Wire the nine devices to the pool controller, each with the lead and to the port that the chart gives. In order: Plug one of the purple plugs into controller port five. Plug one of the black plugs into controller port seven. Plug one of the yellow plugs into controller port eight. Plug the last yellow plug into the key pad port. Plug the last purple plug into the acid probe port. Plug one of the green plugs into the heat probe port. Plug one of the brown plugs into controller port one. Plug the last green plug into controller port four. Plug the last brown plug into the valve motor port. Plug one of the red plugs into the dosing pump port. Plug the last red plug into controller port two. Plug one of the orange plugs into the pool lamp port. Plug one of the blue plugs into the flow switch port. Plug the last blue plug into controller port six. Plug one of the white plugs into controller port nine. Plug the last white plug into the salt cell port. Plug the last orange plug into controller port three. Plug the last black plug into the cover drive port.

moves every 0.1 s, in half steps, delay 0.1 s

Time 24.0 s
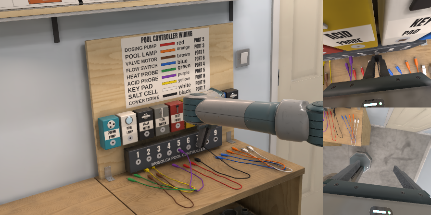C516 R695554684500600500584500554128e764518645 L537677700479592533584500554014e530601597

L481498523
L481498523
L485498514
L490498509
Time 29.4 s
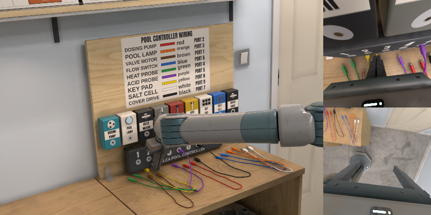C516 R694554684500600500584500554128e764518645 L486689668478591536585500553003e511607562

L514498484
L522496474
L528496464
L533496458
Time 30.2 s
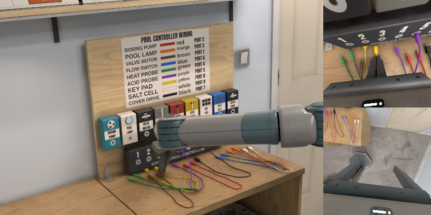C516 R694554684500600500584500554128e764518645 L494689660477590536585500553003e508606552

L525498469500500500520
L517498479
hold
hold
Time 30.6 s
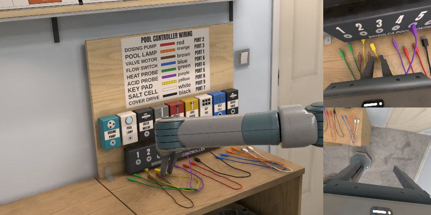C516 R694554684500600500584500554128e763518645 L498689655477590536585500553023e507605549

hold
L498494507
L491490515
L487484522
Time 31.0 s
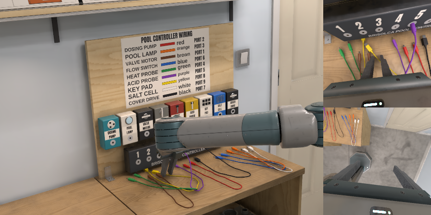C516 R694554684500600500584500554128e763518646 L498689655477591536585500553023e507605549

L486484524
L486482524
L488484524
L490486517
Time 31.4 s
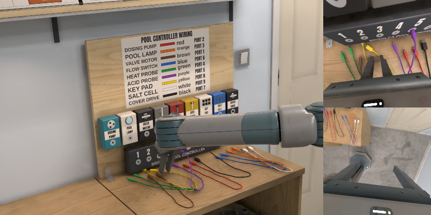C516 R694554684500600500584500554128e763518646 L495687659478591536585500553023e508605552

hold
hold
hold
hold
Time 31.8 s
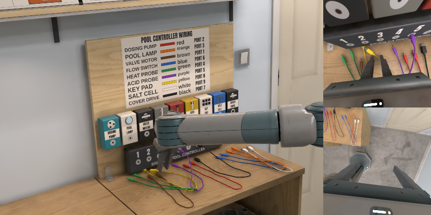C516 R694554684500600500584500554128e763518645 L494686661477591536585500553023e508605554

L491480504
L480464511500500500492
L468466521e506482521
L467484525
L474498521
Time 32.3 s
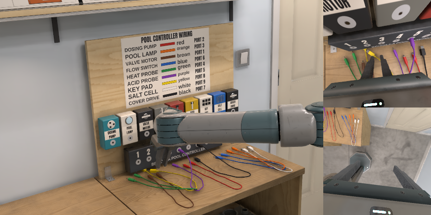C516 R694554684500600500584500554128e764518645 L492682663478591536585500553023e508603555

hold
hold
hold
hold
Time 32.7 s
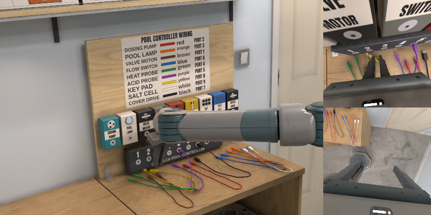C516 R694554684500600500584500554128e764518645 L488682666478591536585500553015e509603558

hold
hold
hold
L512504491500498500510
L525508483500494500500
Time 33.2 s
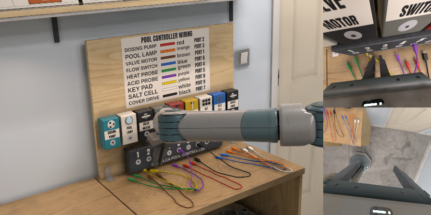C516 R694554684500600500584500554128e764518645 L488682665477591536585500553025e509603558

L535520476500490500500
L537530476502490499500
L527536485500492500500
L513536495
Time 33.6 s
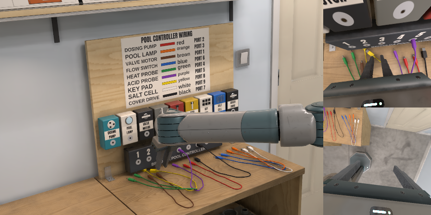C516 R694554684500600500584500554128e764518645 L493685663476590535582500557025e509604556

L502524501
L499512502500500500519
L500502500
hold
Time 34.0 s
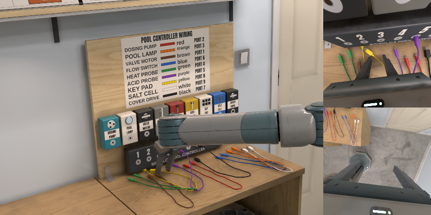C516 R694554684500600500584500554128e763518645 L494689663475591534582500558044e509606557

hold
hold
L494498500
L486498502
L476498504
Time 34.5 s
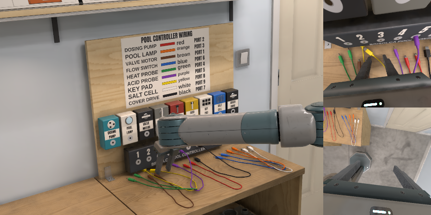C516 R694554684500600500584500554128e764518645 L494689663475591535582500558044e509606557

L470498506
L465498507
L463498508
L467498507
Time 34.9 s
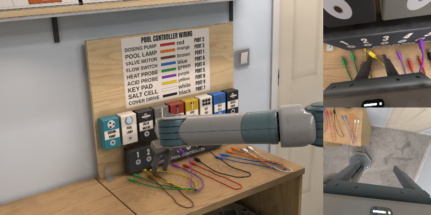C516 R694554684500600500584500554128e764518645 L489689664476591535582500558044e510607558

L472496503
L484496502
L492496500
hold
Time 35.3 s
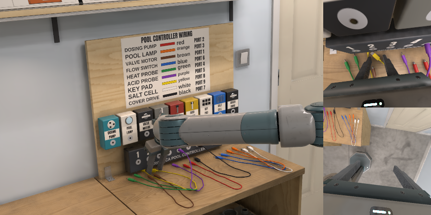C516 R694554684500600500584500554128e764518645 L484689665476591535582500558044e510607559

hold
L499498498
hold
L498498501500502500500
L497498505500508500500
L496498507500510500500e504498507
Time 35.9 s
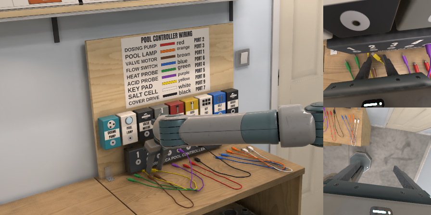C516 R694554684500600500584500554128e764518645 L484689665476591535582500557044e510607559

Le504498507
hold
L500496500500502500500
hold
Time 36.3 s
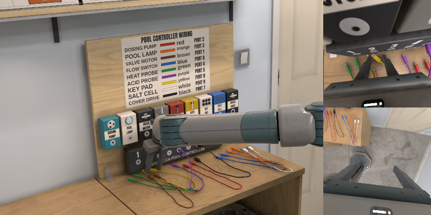C516 R694554684500600500584500554128e764518646 L483689666477591536584500554044e510607560

hold
L501498498502500499460
L501498498502500499460
L501498498500500500460
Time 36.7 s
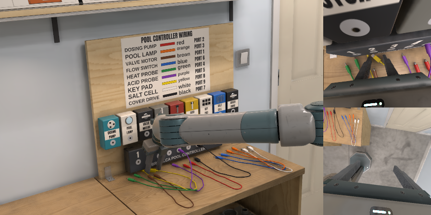C516 R694554684500600500584500554128e764518646 L483689666478591536584500554044e510607560

hold
hold
hold
L501500498500500500491
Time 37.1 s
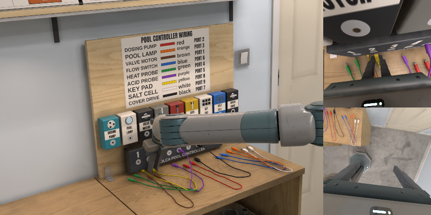C516 R694554684500600500584500554128e764518646 L483689666478591536584500554014e510607560

L501500498500500500493
L501500498500500500493
L501500498500500500493
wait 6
L508498490
L513496480
L521484468
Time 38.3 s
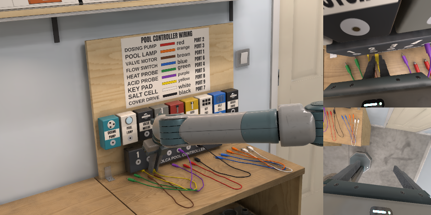C516 R694554684500600500584500554128e764518646 L484689666477591536584500554014e510607560

L525466460
L527442460
L530426463e487460458
L541418475e491458471
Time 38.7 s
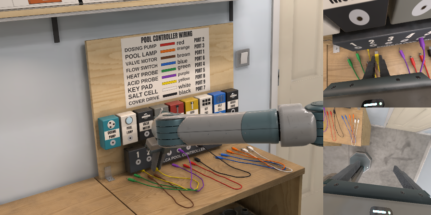C516 R694554684500600500584500554128e764518646 L488682659477590536584500554014e507603552

L558420491e496456491
L582442522500500500500
L601464548
L615482569
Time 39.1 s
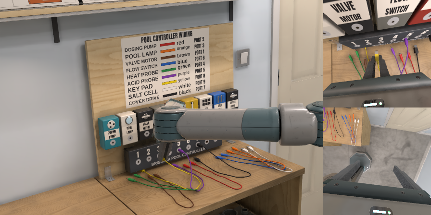C516 R694554684500600500584500554128e764518646 L498672661477590536584500554014e507598553

L621492578e531500595
Re497500503 L621494578e536498600
L623496577e541498601
L621496578502500499500e545500600
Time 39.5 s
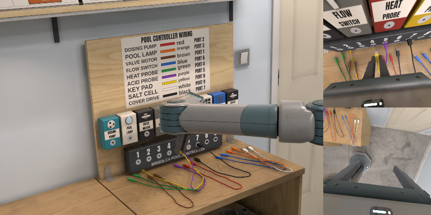C516 R694554684500600500584500554128e764518646 L517671673477590536584500554014e512597567

L622494580
L622492580
L621494578502500501500
L620496579e570506604
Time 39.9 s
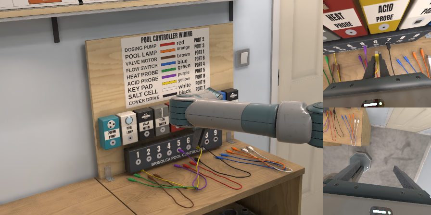C516 R694554684500600500584500554128e763519645 L536671687477590536584500554014e521597583

L613502576e573508599
L584520569e567516584
L550538559e556530564
L516540547e540528543
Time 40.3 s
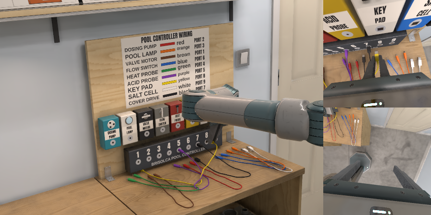C516 R695554684500600500584500554128e764518646 L551672697476590537584500554014e529598595

L496526534
L491510521
hold
hold
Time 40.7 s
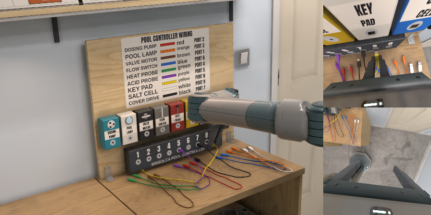C516 R694554684500600500584500554128e764518645 L551677703476590537584500554014e534602601

hold
L499498498500498500500
hold
hold
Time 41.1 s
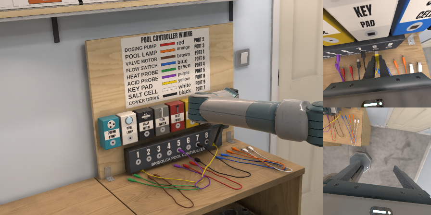C516 R695554684500600500584500554128e764518645 L551677703476590537584500554014e534602601

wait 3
L499498496
hold
hold
L496498501
L492498508498502499500
L488498516
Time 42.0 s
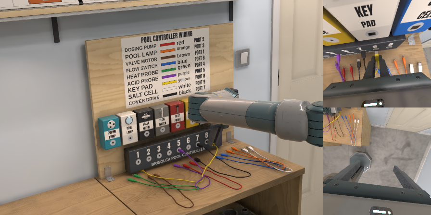C516 R695554684500600500584500554128e764518645 L550677703476590537584500554014e534602601

L486498518
L489498513
hold
hold
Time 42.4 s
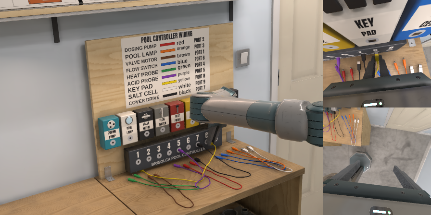C516 R695554684500600500584500554128e764518645 L549677706477591535584500554014e536602602

L496498501
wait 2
L492498508
L488498516
L485498521
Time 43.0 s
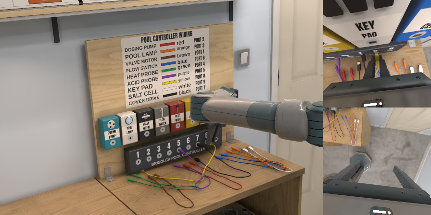C516 R695554684500600500584500554128e764518645 L548677706477591535584500554014e536602603

L483498523
L485498521
L487498514
L490498509
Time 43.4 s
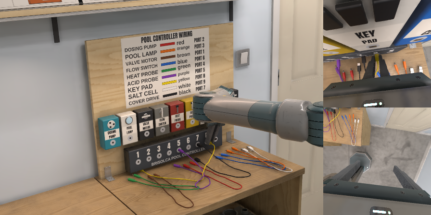C516 R695554684500600500584500554128e763518646 L548677708478592534584500554014e538603605

L494498502
L494498502507500502500
hold
hold
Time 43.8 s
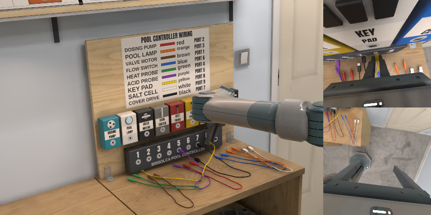C516 R694554684500600500584500554128e763518646 L548677708478591535584500554014e537603604

hold
hold
hold
L496498501502500501510
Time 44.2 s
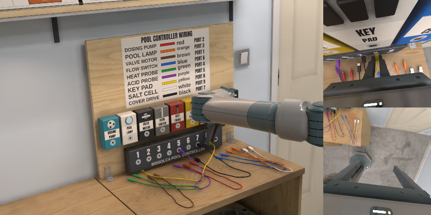C516 R695554684500600500584500554128e763518646 L548677708478591535584500554014e537603604

L499494498502500501509
L507480488
L510460475
Re495498503 L500436459e470460473
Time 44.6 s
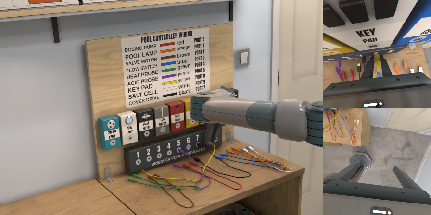C516 R694554685500600500584500554128e764518645 L548675707477590536584500554023e536601603

L481430443e458456459
L445448430e443464438
L414480423499500498492e435486424
L388506419
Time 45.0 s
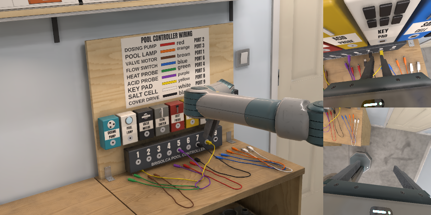C516 R695554684500600500584500554128e764518645 L544666699477590537584500554019e530596597

L380518420
L378520420
L378520420e448514410
L378518420e453506415
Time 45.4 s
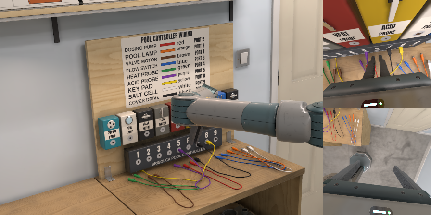C516 R694554684500600500584500554128e763518645 L526669687477590536584499554015e520597582

L378518420
L378520420
L376520421
L376520421
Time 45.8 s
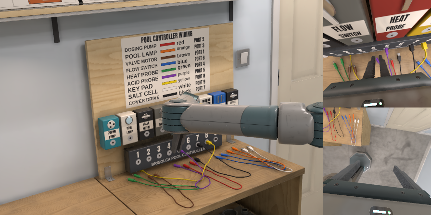C516 R694554684500600500584500554128e763518645 L504673673478590536584499554015e511599564

L379522422e477514427
L383530431e484514444
L395538445
L422548469
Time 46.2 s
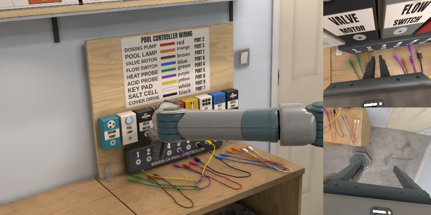C516 R694554684500600500584500554128e764518645 L487676663478591536584499554015e508600555

L452550492
L478534504
L493520504
hold
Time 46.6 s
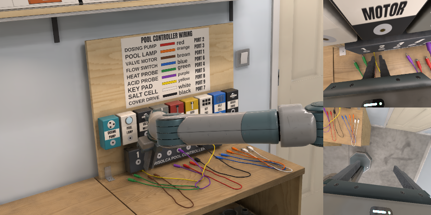C516 R694554684500600500584500554128e764518645 L479684661478591536584499554015e508605554

hold
hold
hold
hold
hold
